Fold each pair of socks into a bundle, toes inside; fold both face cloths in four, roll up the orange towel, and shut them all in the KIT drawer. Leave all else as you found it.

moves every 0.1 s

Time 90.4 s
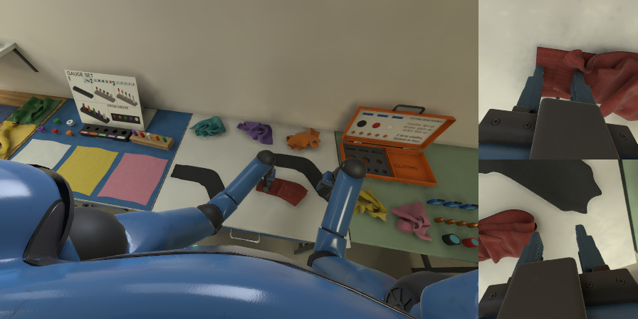C558 R594688327501600509591502458049e561651251 L529709344507600499597493478041e474643284 E510558

L500501500500500500494
hold
hold
hold
L499501499500500500492
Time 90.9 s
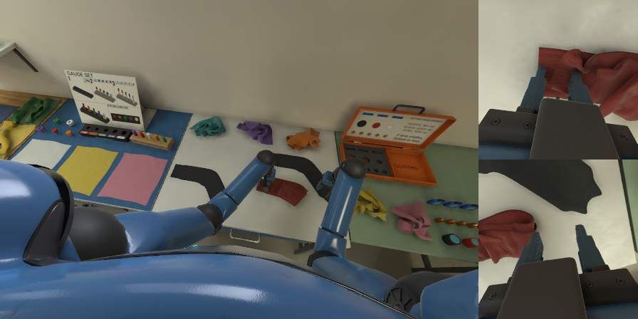C558 R594688327501600509591502458049e561651251 L529709344507600499597493478035e474643284 E510558

hold
hold
L500502500500500500490
L500501500500500500490
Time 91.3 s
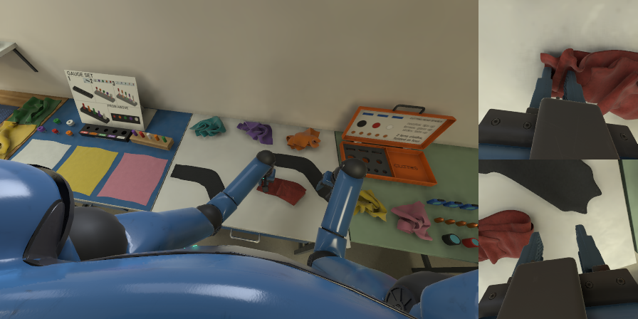C558 R594688327501600509591502458049e561651251 L529709344507600499597493478018e473643283 E510558

hold
hold
L499502500499500501493
hold
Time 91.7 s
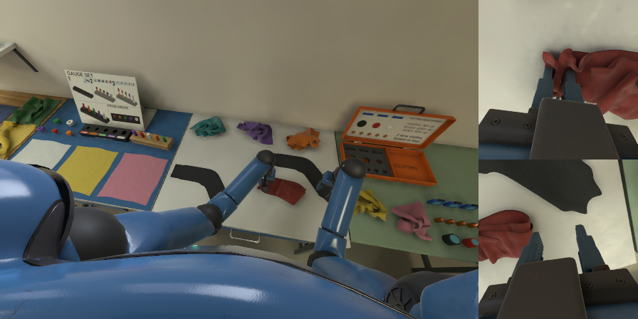C558 R594688327501600509591502458049e561651251 L529709344507600498597493478018e474643284 E510558

hold
L499501499500500500504
hold
hold
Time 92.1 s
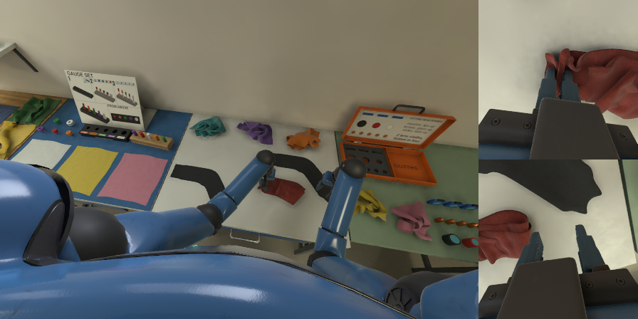C558 R594688327501600509591502458049e561651251 L529709344507600498597493478012e473643284 E510558

L499502500500500501496
hold
hold
hold
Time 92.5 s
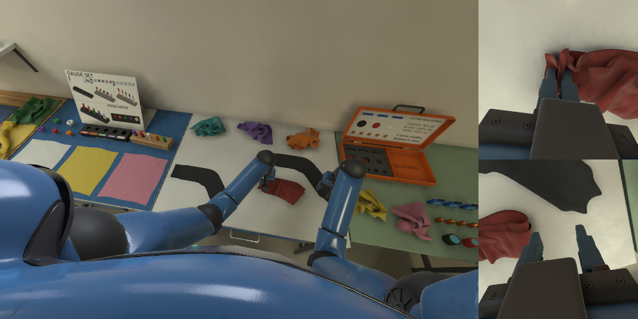C558 R594688327501600509591502458049e561651251 L529709344507600499597493478010e474643284 E510558

hold
hold
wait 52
R501500500500501500500 L500500499
R502500501500502500500 L500498499
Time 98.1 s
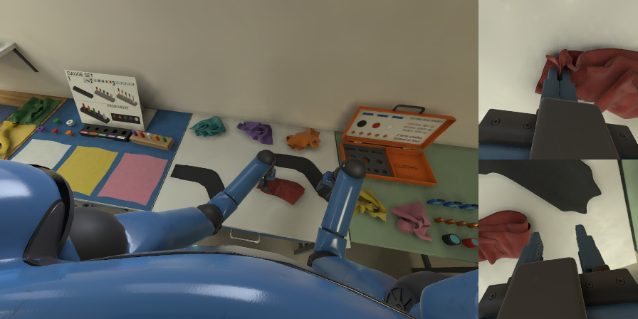C558 R594688327501600509590502457049e561651251 L529709343507600499597493478005e474643284 E510558

R503501502500503500500 L501494499501501500500
R505501502500504500500 L502489499502502500500
R507501502500506501500 L504485499502502500500
R509502502500508501500 L506483499502502500500
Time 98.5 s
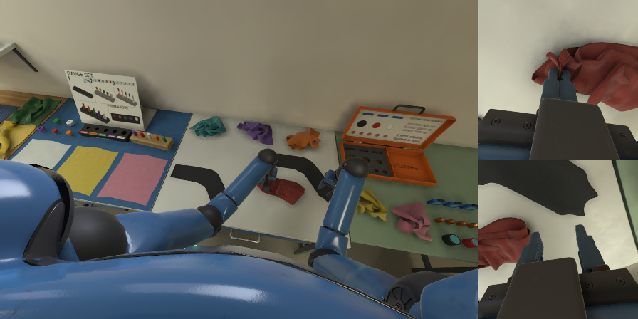C558 R596689328501600508587503450049e562650252 L530703343507600501597494475005e473644282 E510558

R511503503501509501500 L508482498502502500500
R511502504501509500500 L510482497502502500500
R510502503500509500500 L513483496501503500500
R511503503500509501500 L515484495500503499500
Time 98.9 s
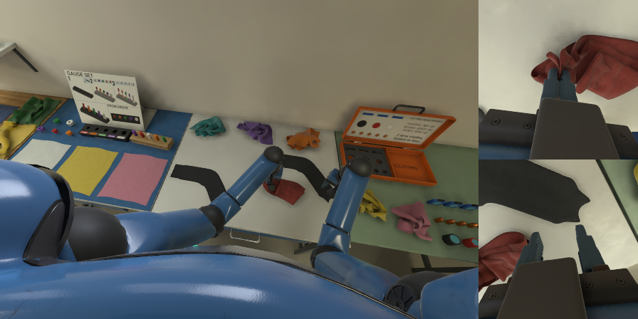C558 R601690329502600509579504438049e564650254 L535696342507600503596494471005e475643282 E510558

R511503504500509501500 L516486493500502499500
R511502504500509501500 L517489493500502500500
R511502503500509501500 L519491493500503500500
R511503503500509500500 L519493493500503500500
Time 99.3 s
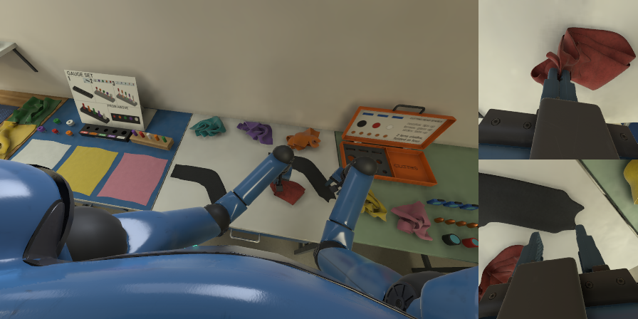C558 R606691331501600509570505429049e567649257 L542691339508600503595494468005e480641283 E510558

R511503504500509500500 L519496492500502500500
R512503504501509501500 L520499492500502501500
R512503504501510501500 L520502492499503502500
R511502503500510501500 L520503493499503501500
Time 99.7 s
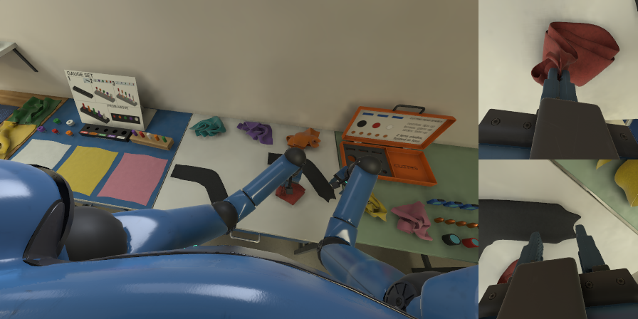C558 R611693333501600509558507419049e569648260 L552691335506600502593495464005e486638284 E510558

R506501501500510501500 L519506493500503501500
R501500500500510500500 L517508494500503502495
R500499500500509500500 L515511494499502502500
R500499500500508501500 L512514495499502502500
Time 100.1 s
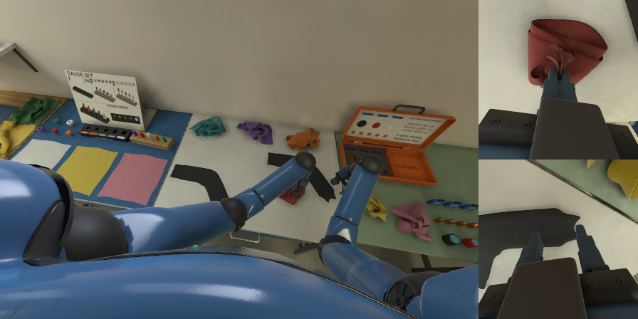C558 R613693333502600509545507411049e570647261 L560696333503600501592498461003e492634286 E510558

R500500500500505501500 L510516496500503501500
L508516497500503501500
L504515498499502501500
L503511499500502501500
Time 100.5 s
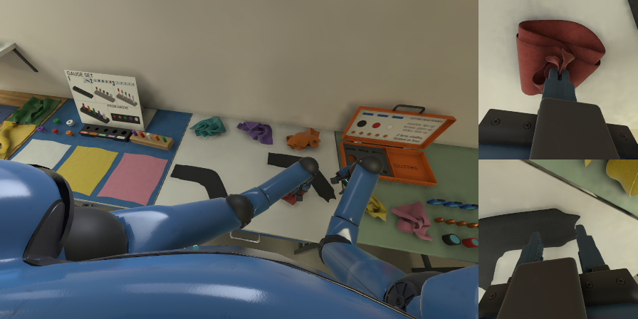C558 R612693333501600508542507410049e570647261 L562703331501600500590499457003e497631287 E510558

L501508499
L500505500
L500503500
hold
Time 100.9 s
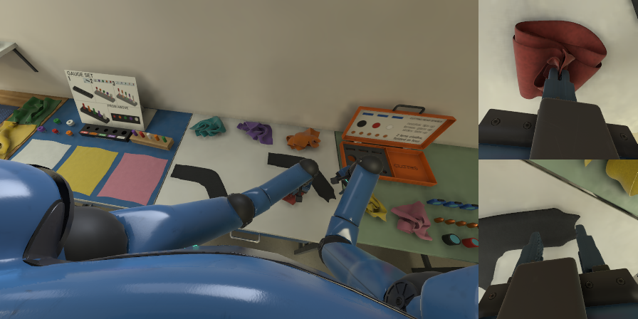C558 R613693333501600509543507410049e570647261 L563704331500600500590500457003e498630287 E510558

hold
hold
L501500499500500501510
L503499498500500500522
L507497497
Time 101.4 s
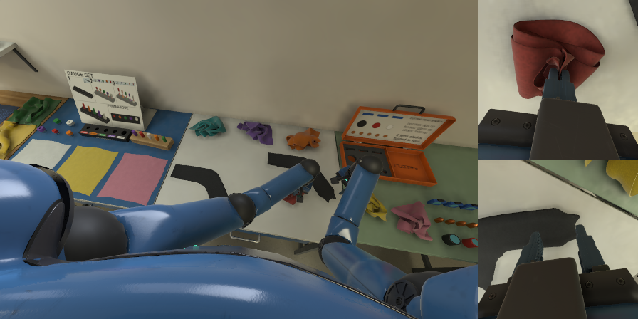C558 R613693333501600508543507410049e570647261 L564704331500600500590500457005e498629287 E510558

L510497495500501499526
L514495493501500498500
L514494493501500496500
L509491495
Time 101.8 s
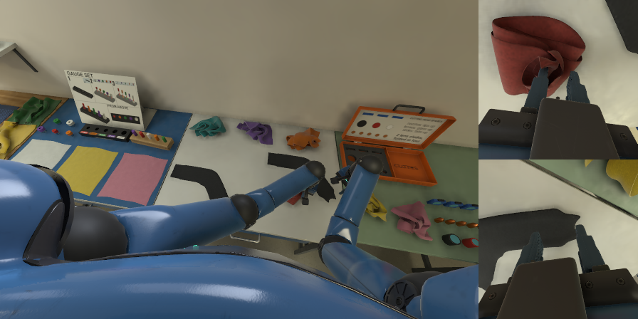C558 R612693333501600508543507410049e570647261 L569702328504600501590497456029e500628286 E510558

L503488498
L500485500500500499500
L498483501501500499503
L497484502501499500500
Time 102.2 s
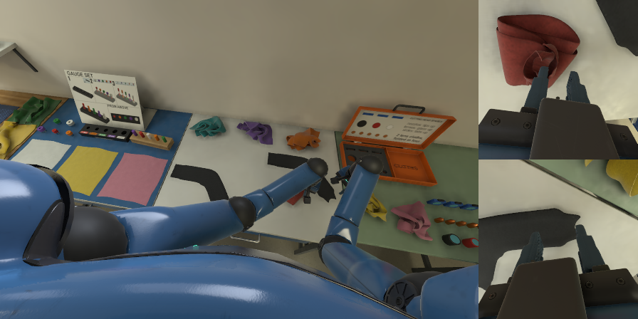C558 R612693333501600508543507410049e570647261 L569696328505600502590496456029e499630285 E510558

L497487502501497499505
L494489504501497499500
L491490506501497499507
L488491508501496499500
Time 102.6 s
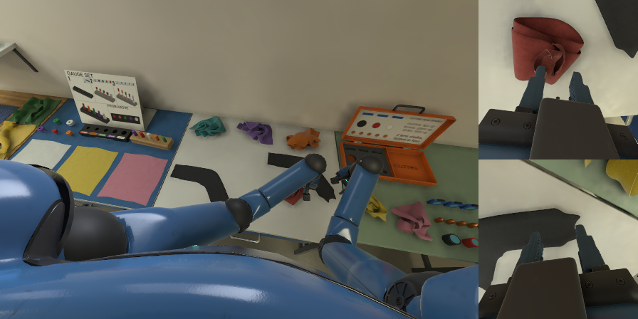C558 R612693333501600508543507410049e570647261 L567690330506600504592496460037e496632284 E510558

L486493509501496499500
L486494510501497499500
L487495509501497499503
L490498506
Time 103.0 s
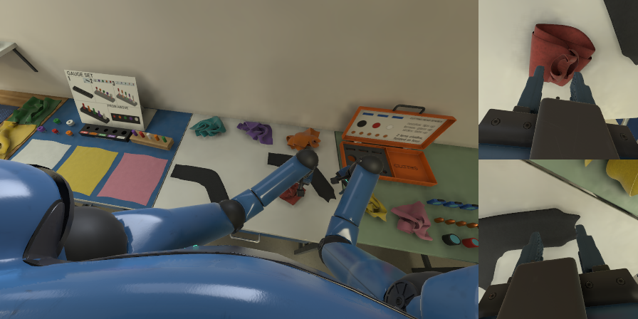C558 R613693333501600508543507410049e570647261 L560688334508599506594494466040e491635284 E510558

L494499504
hold
hold
hold
R499500500 L499500500
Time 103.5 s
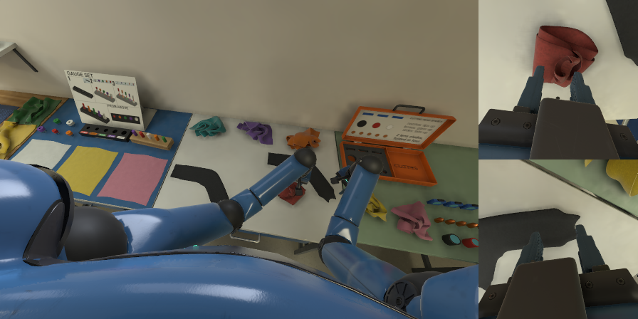C558 R612693333501600508543507410049e570647261 L559688335508600506594495465040e490636284 E510558

R498500500 L498500500 B500499500
R496499501 L496500501 B500497500
R495499501 L495499501 B500495500
R494500500 L494499501 B500493500
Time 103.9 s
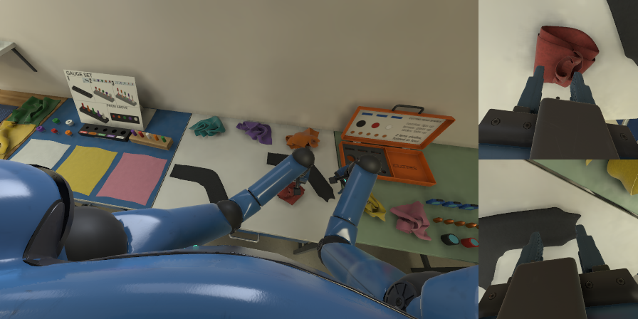C558 R611693333501600508543507410049e570647261 L558687335508599506594494465040e489636284 E510558

R493501500 L493500501 B500492500
R491500501 L491500501 B500491500
R489500502 L489500501 B500490500
R487500502 L488500501 B501488500
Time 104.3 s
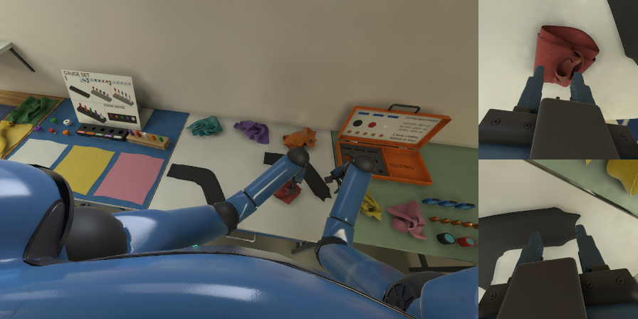C558 R606693334501600508543507410049e567648260 L553688336508600506594495465040e486638284 E510558

R487500502 L488500502 B501487500
R487500502 L487500503500499500500 B500486500
R486500502 L486500502 B500486500
R485499502 L485499501 B500485499
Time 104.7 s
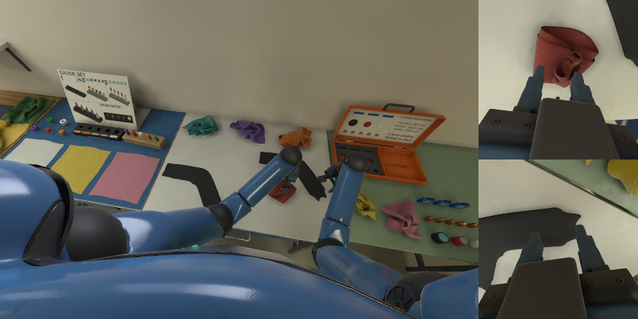C558 R600693335501600508543507410049e565648259 L547688337508599506594494466040e481640282 E510558

R484499502 L484500502 B500484499
R484500502 L484500503 B500484500
R484500502 L484500503 B501484500
R485500503 L483500502 B501484500
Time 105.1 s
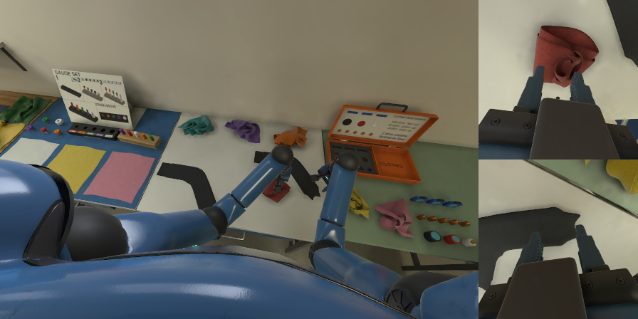C558 R593693336501600508543507410049e563649258 L540688338508599506594494466040e477643281 E510558

R485500503 L484500503 B500484500
R484500502 L485500502 B500484500
R484499502 L485499502 B500485500
R486499502 L486500502 B500486500
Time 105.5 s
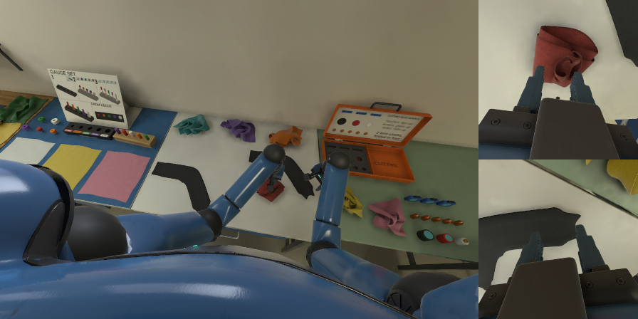C558 R586693337501600509543507410049e561649258 L533688339508599506594494466040e473645280 E510558

R487500502 L486501502 B500487500
R487500502 L487499502 B501488500
R489500502 L489500502 B501489499
R490500502 L490500502 B500490499
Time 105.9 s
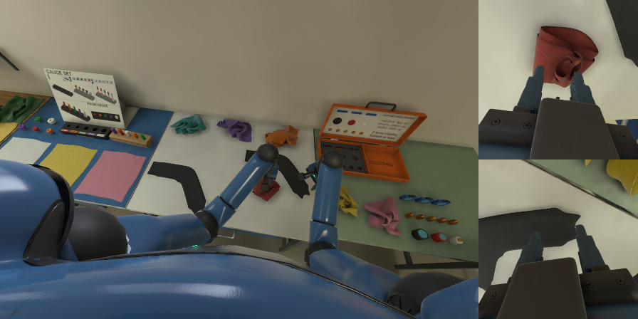C558 R581693338501600508543507410049e560649257 L528688340508599506594494466040e471646278 E510558

R491499501 L491500501 B500491500
R493499500 L493499500 B500492500
R494499501 L494499500 B500494500
R495500501 L496500501 B500496500
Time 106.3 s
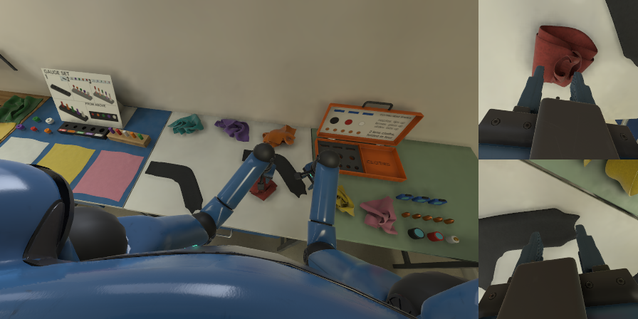C558 R578693338501600509543507410049e559649257 L525688340508599506594495466040e469646278 E510558

L497500501 B500497500
hold
hold
R500499500
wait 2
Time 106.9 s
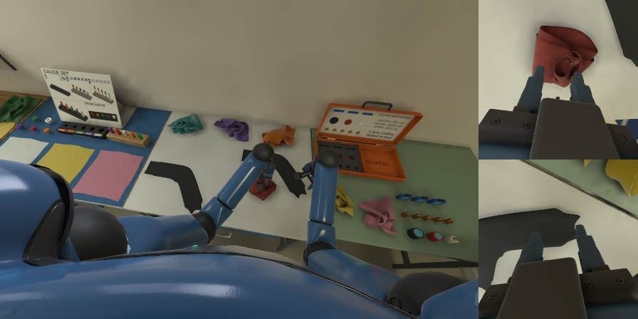C558 R578693338501600508543507410049e559649257 L524688340508599506594494466040e469646278 E510558

hold
L499500504
R499500500 L496500509501499500500
R498500500499500500500 L493500516502498501500
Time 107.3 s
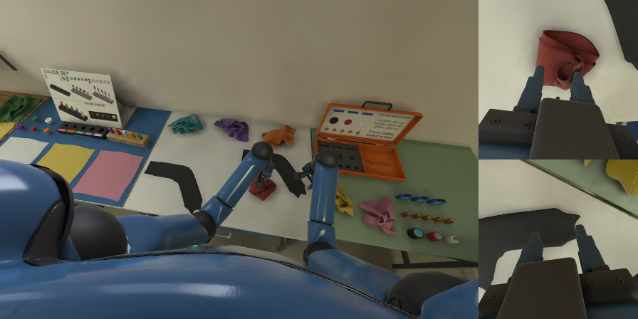C558 R577693338501600508543507410049e559649257 L523688343508599507594495467040e469646279 E510558

R497501500499500500497 L491500523502497501500
R496502500499500500500 L490501528502497501500
R496503500 L490503530502496502500
R496503500499500500500 L490503530503496502500
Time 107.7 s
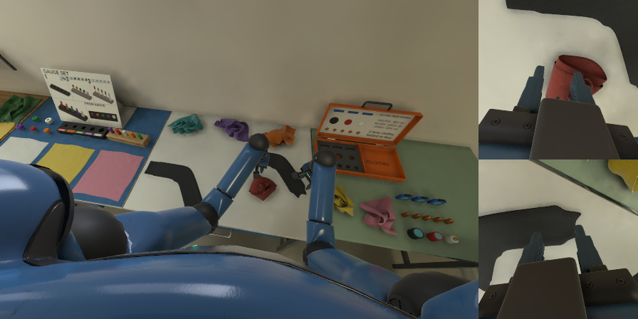C558 R576694338501600507543506410046e559649257 L519689356505599510596498472040e470644284 E510558

R496503499 L490503530503496502500
R496504499499500500500 L491504529502497501500
R496505500498500501500 L492505528502497501500
R496505500498500501497 L493508528501497501500
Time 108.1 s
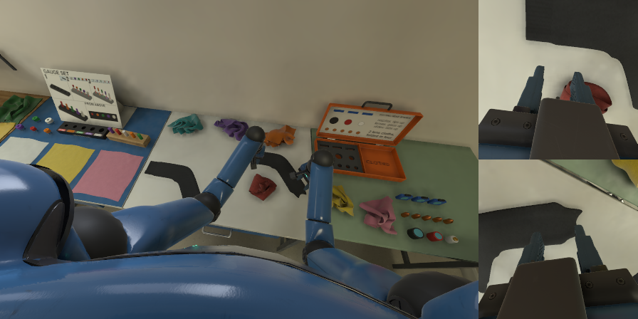C558 R574696339500600505542504410046e559649258 L515691369502599513597501477040e472640292 E510558

R496506500498500500500 L494510529500497500500
R496507500498500500500 L494512528500497499500
R496507500498500500500 L494514526500497499500
R496508499 L496515524500498500500
